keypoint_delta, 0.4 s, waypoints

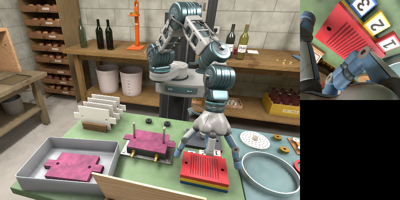R 186 445 427, -8 94 -33, 97 0 -24, 160, tips 0 -95 157, -23 0 97, 0 93 157, 14 0 130. Base. Camera 510, 0 48 88, 100 -1 0

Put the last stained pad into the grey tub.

R479415516498498503494498490t500500500i499500501m500501500r502500498 B500500500
